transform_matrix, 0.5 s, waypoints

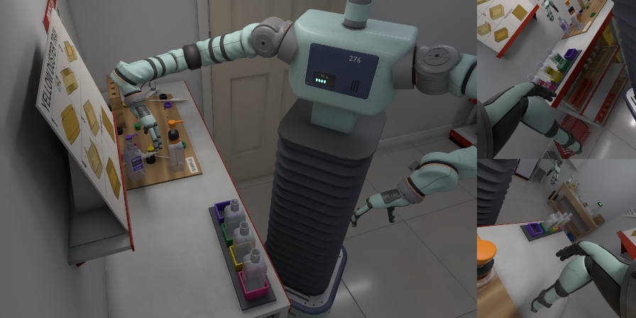R 361 -474 211, 1 0 -100, 47 88 1, 81, tips 13 -10 103, 18 88 105, 4 89 105. L 337 209 182, 0 0 -100, -50 87 0, 81, tips 13 10 103, 18 -89 104, 3 -90 105. Base. Camera 1014 160 879, -68 -34 -65, -46 89 1
right matrix: -0.883 0.470 0.009 0.361 0.470 0.883 0.003 -0.474 -0.006 0.007 -1.000 0.211; gripper: 0.081; thumb: 0.013 -0.010 0.103; index: 0.018 0.088 0.105; middle: 0.004 0.089 0.105
left matrix: -0.867 -0.499 0.001 0.337 -0.499 0.867 0.003 0.209 -0.003 0.002 -1.000 0.182; gripper: 0.081; thumb: 0.013 0.010 0.103; index: 0.018 -0.089 0.104; middle: 0.003 -0.090 0.105
base: 0.000 0.000 0.000

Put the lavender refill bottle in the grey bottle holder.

right matrix: -0.926 0.377 0.004 0.366 0.377 0.926 0.002 -0.574 -0.003 0.004 -1.000 0.189; thumb: 0.013 -0.010 0.104; index: 0.018 0.087 0.105; middle: 0.004 0.088 0.105
left matrix: -0.867 -0.499 0.002 0.337 -0.499 0.867 0.003 0.209 -0.004 0.002 -1.000 0.182
